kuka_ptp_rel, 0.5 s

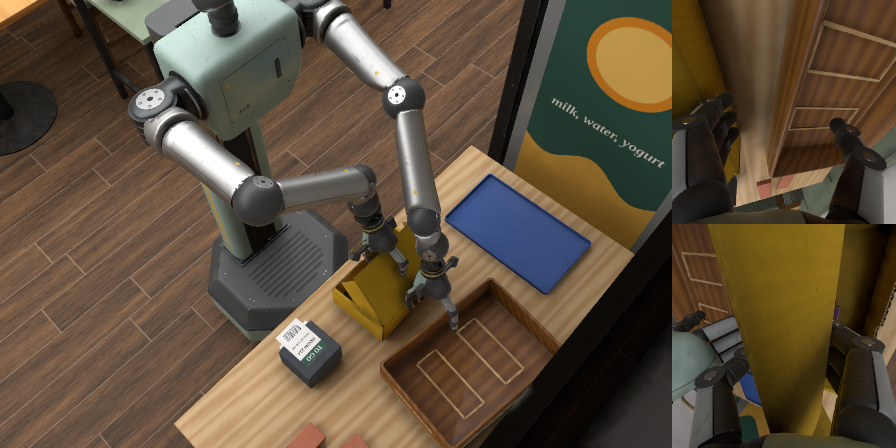R joints 97 6 -121 96 -58 -21 -3, 573 3 148, 43 1 -90, -90 -3 -43, 51, tips 0 -32 145, 23 36 146, 0 36 146, -23 37 146. L joints 86 -2 -125 46 -43 13 -31, 721 -3 100, 27 -17 -95, 96 0 27, 110, tips 0 65 145, 23 -64 147, 0 -63 147, -23 -63 147. Torso joints 796. Base. Camera 1070 -594 1646, -40 34 -85, 71 70 -5

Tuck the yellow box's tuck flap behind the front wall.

R: PTP_REL {A1 -0.18, A2 -0.34, A3 -0.67, A4 0.12, A5 0.57, A6 -2.85, A7 0.39}
R: GRIP(38.3)
R: SET_thumb({thumb_x 0.0, thumb_y -4.6, thumb_z 1.3})
R: SET_index({index_x 0.0, index_y -0.5, index_z -0.5})
R: SET_middle({middle_x 0.0, middle_y -0.3, middle_z -0.5})
R: SET_ring({ring_x 0.0, ring_y -0.4, ring_z -0.5})
L: GRIP(110.4)
L: SET_index({index_x 0.0, index_y 1.3, index_z -0.7})
